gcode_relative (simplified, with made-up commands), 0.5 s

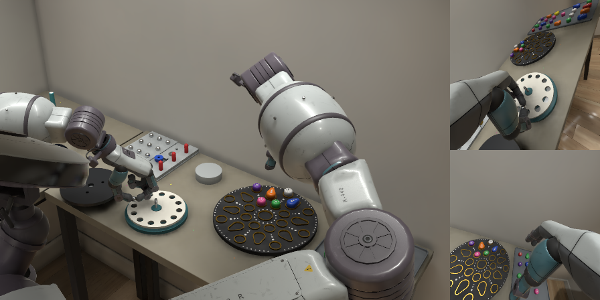R 791 27 279, 0 0 -100, 100 0 0, 119, tips 21 -14 152, 30 130 154, 6 130 155. L 542 359 44, -7 2 -100, -95 30 7, 1, tips 24 -43 133, 27 -73 136, 9 -55 80. Camera 20 -719 962, 51 67 -54, 80 -60 2

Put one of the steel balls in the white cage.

T2 G91 G1 X1.2 Y1.6 Z-15.7 A0.1 B0.0 C-1.4 S0.5
